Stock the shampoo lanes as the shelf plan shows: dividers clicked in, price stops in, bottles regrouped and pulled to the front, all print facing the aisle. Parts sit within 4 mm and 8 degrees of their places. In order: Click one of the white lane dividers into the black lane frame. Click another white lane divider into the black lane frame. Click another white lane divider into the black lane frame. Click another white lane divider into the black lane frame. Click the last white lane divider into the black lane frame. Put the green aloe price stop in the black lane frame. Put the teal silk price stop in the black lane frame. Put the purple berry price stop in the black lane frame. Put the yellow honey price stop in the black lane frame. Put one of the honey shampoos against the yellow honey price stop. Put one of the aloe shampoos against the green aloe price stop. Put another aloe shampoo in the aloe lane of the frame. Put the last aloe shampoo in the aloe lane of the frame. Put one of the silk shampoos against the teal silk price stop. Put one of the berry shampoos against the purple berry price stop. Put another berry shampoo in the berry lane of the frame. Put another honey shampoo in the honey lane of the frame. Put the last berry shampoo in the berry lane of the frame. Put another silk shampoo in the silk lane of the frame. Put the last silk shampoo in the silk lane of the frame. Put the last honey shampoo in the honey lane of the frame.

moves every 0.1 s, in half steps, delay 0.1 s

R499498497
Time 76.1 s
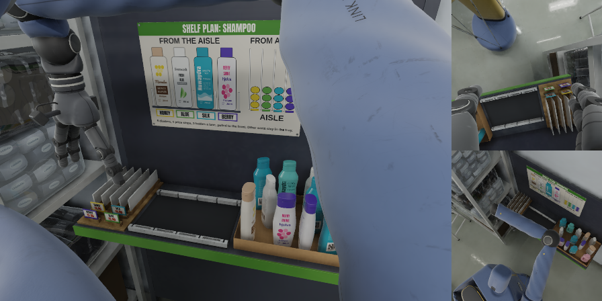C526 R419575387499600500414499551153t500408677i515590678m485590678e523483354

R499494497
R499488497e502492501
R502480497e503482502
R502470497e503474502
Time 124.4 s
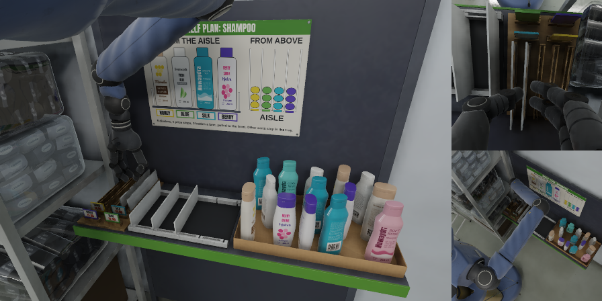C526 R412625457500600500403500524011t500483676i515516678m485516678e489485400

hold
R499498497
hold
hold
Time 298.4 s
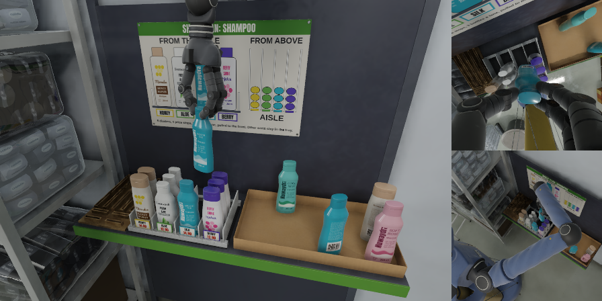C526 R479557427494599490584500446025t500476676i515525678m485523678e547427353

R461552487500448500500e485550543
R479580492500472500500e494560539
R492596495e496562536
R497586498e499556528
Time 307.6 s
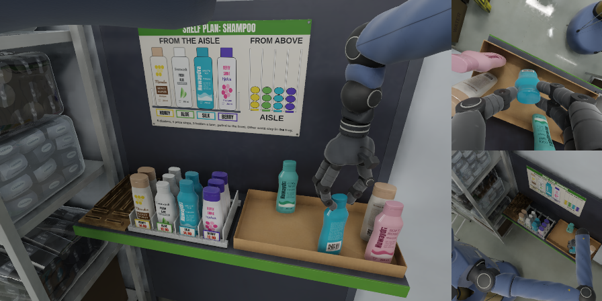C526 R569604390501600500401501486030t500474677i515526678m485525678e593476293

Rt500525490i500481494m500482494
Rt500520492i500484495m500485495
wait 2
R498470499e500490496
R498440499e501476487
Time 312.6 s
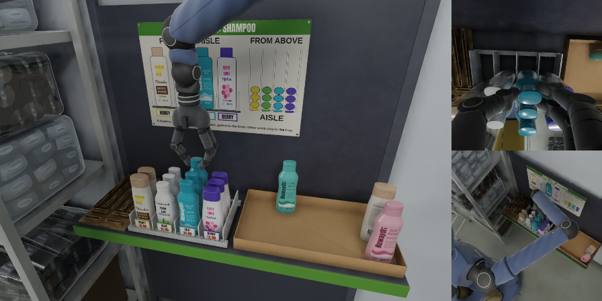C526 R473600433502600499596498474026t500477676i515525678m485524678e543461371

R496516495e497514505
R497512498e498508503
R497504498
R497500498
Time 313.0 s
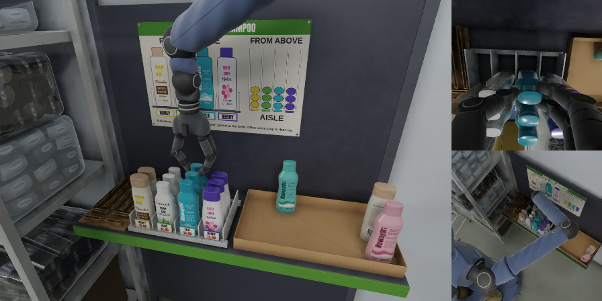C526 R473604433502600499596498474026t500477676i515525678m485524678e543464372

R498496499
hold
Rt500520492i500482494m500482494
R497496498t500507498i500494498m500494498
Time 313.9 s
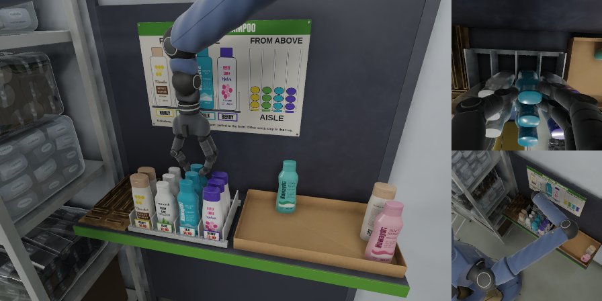C526 R473604433502600499596498474031t500474676i515528678m485527678e543464372

Ri500510500m500510500
Ri500505500m500507500
Ri500501500m500501500
Ri500498500m500498500
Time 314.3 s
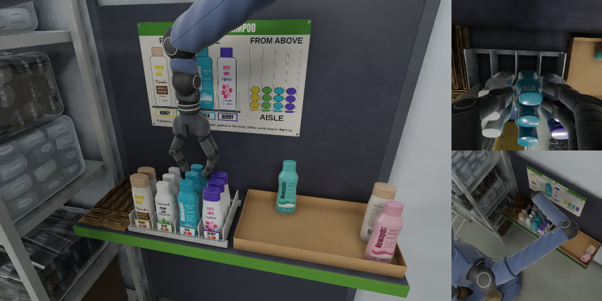C526 R473604433502600499596498474050t500465676i515537678m485537678e543464372

hold
R497494498
hold
R498490499
R501474498500502500500
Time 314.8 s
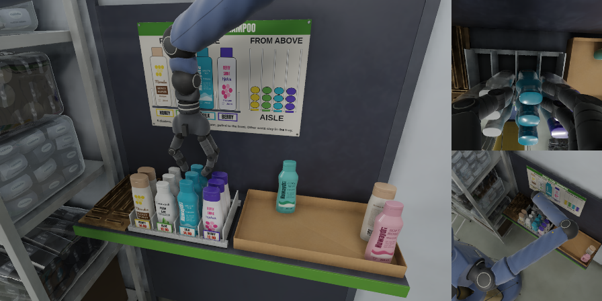C526 R473604433502600499596498474049t500464676i515535678m485535678e543464372

R508456495500508500500
R536452487500528500500
R567458481500550500500
R593474476500568500500e569502435
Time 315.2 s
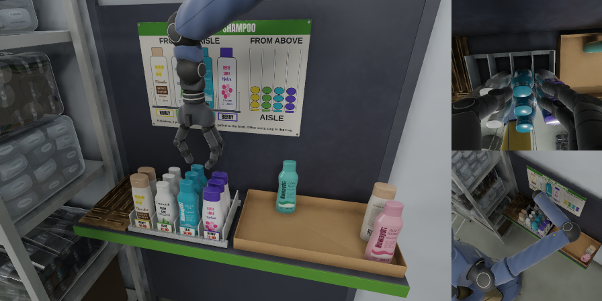C526 R479596431502600499591498459049t500464676i515535678m485535678e547460368

R610490472500578500500e570512430
R612498472500582500500
R611498470500582500500
R611496470501582498500
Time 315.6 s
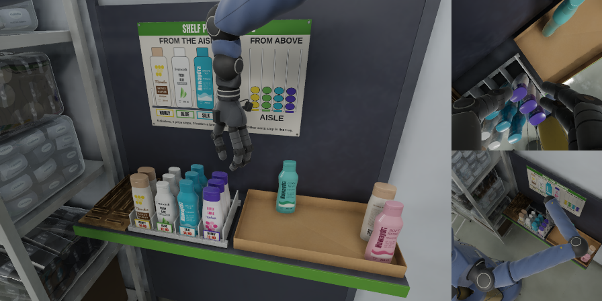C526 R503594426500600499553499415049t500464676i515535678m485535678e563462352

R610496472499582497500e552518429
R611496470499584497500e546514430
R612496472501584498500
R612496472501582498500
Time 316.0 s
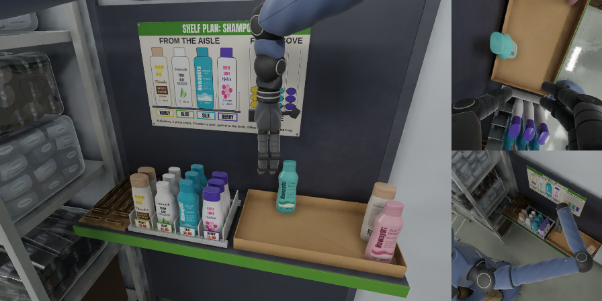C526 R529593420500600499492499400049t500464676i515535678m485535678e575466334

R612498472500582500500
R612498472500584500500e531516437
R612496472499584497500
R611494473499582497500
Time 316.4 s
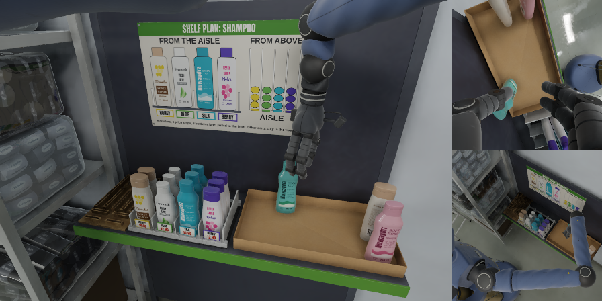C526 R554594413499600500434499425049t500464676i515535678m485535678e584470318

R610496472499582497500
R612496472499582497500e518516452
R612498472499582497500e515512457
R610498472499582497500e512518465
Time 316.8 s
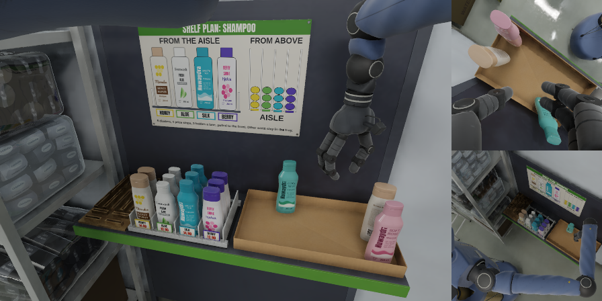C526 R580593407499600500403499478049t500464676i515535678m485535678e589474306

R604498473499578497500e509518475
R585500478499562497500e505510484
R557502484499544497500
R526498493499522497500
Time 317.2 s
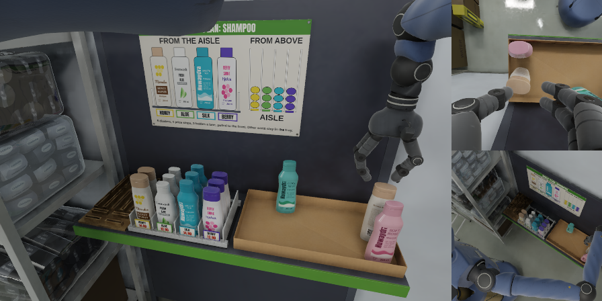C526 R601594402499600500405499530049t500464676i515535678m485535678e591476299

R504496498501506498500
R497496498
hold
hold
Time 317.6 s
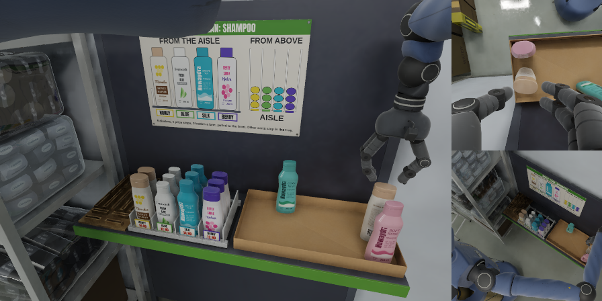C526 R603594402500600500407500536049t500464676i515535678m485535678e592477298

hold
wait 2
R494494498
hold
R497496498
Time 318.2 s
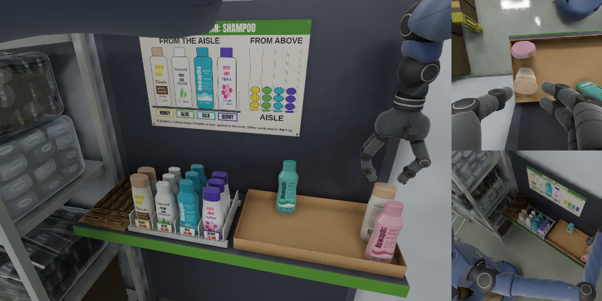C526 R603594402500600500407500536049t500464676i515535678m485535678e592477298

hold
Rt500494500i500505500m500506500
hold
Rm500505500
hold
R500508496500504500500
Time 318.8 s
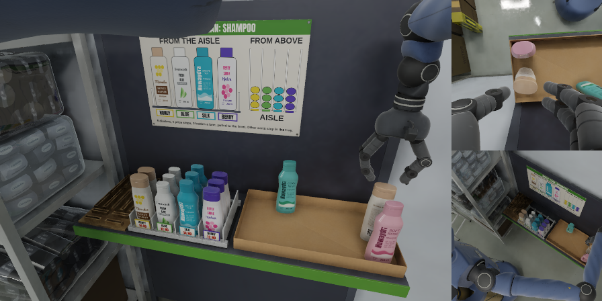C526 R603594402500600500407500536059t500459676i515539678m485540678e592477298

R504532493498508499500
R505546492498508499500
R502542497
R499526497
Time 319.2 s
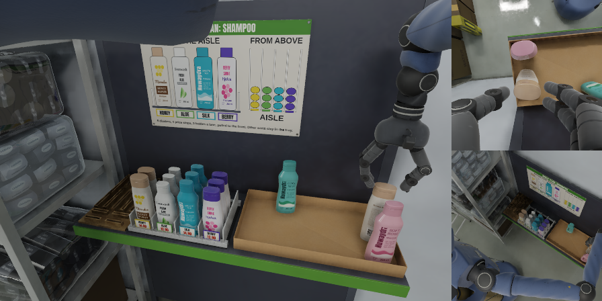C526 R604601401500600499408500540060t500458676i515540678m485540678e591480299

R497508498
hold
hold
hold
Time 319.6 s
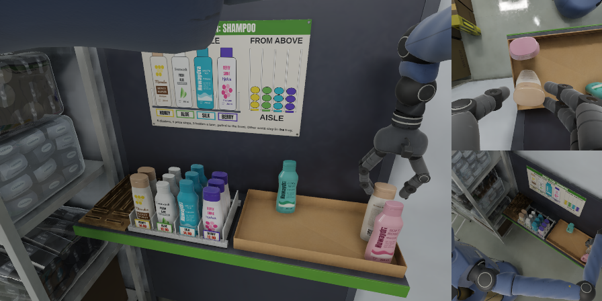C526 R604605401500600499408500540060t500458676i515540678m485540678e591481299

Rt500505500i500495500m500495500
hold
Ri500495500m500495500
Rt500505500i500495500m500495500
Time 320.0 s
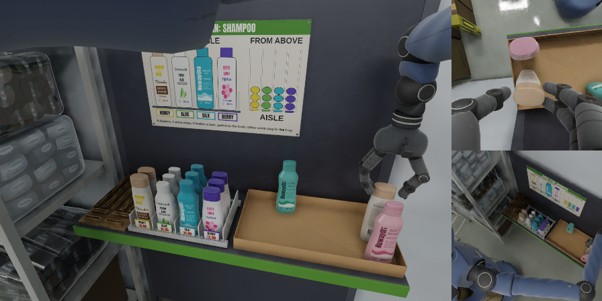C526 R604605401500600499408500540053t500462676i515537678m485537678e591481299

Rt500505500i500495500m500495500
Rt500505500i500495500m500495500
Rt500501500i500499500m500499500
Rt500511497i500492498m500492498
Rt500522493i500483495m500484495
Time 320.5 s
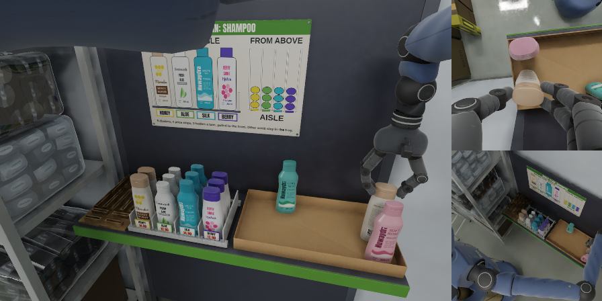C526 R604605401500600499408500540045t500466677i515533678m485533678e591481299

Rt500530488i500476492m500477492
Rt500528489m500478493
Rt500529489i500475492m500477493
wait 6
R497492498
hold
hold
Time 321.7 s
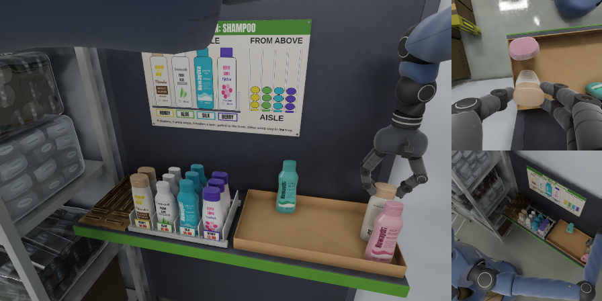C526 R604605401500600499408500540041t500469676i515532678m485531677e591481299

hold
R497468498
R497440498
R497408498e501470491
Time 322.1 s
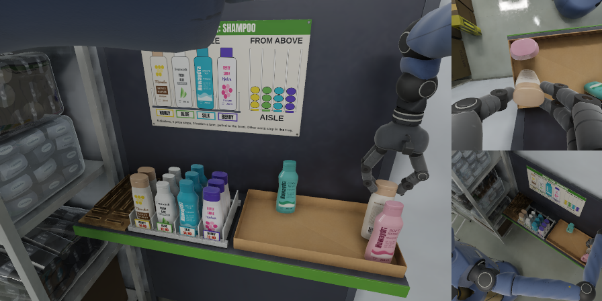C526 R604601401500600499408500540041t500469676i515532678m485531677e592481299

R497384498e499460494
R493372500500498500500e498460496
R487376501500496500500e496464502
R473390505498488499500e493456507
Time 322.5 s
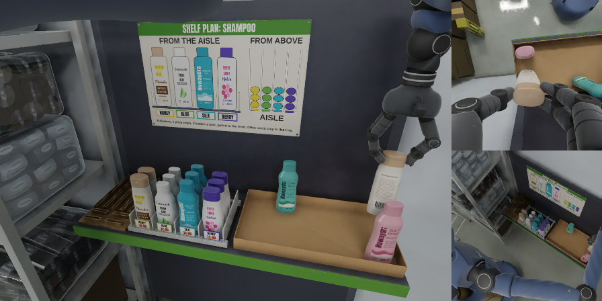C526 R604577401500600501408500539041t500469676i515532678m485531677e592473294

R461408509497480501500e487442520
R447418514497472501500e483432523
R421424516498458499500e481434526
R399438521498444499500e478438536
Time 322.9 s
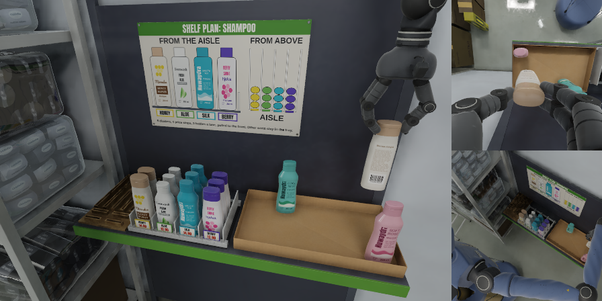C526 R595559403501600501403500522041t500469676i515532678m485531677e590461295

R385460525499436502500e475442539
R380480526499432502500e476456546
R379492528499432502500e477474552
R379496528499432502500e475482558
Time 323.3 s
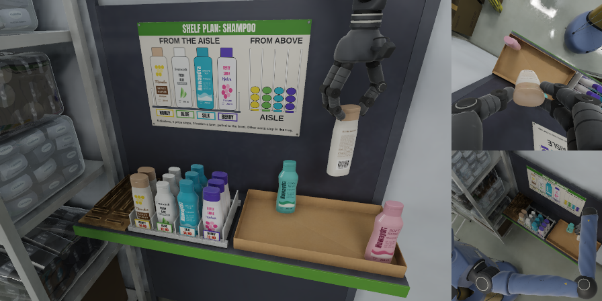C526 R570552409501600500403501474041t500469676i515532678m485531677e585448302

R379496528499432502500e474482557
R379496528499432502500e472482560
R377496527501432503500e468480562
R377496527501432503500e464480565
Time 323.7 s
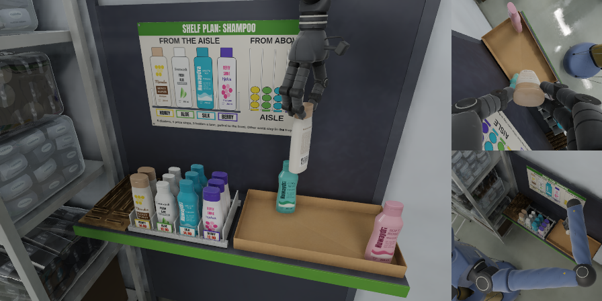C526 R544552416501600500429501429041t500469676i515532678m485531677e579443314

R379494528501432503500e460484567
R379494528499432502500e454480570
R379496528501432503500e452482569
R379496528502434501500e447480569
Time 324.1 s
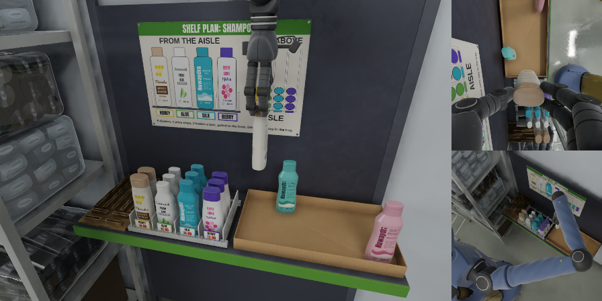C526 R518552422501600500474500403041t500469676i515532678m485531677e569437330

R379496528502434501500e444484571
R379496528499432502500e438486572
R379496528499432502500e435486570
R379494528499432502500e431484568
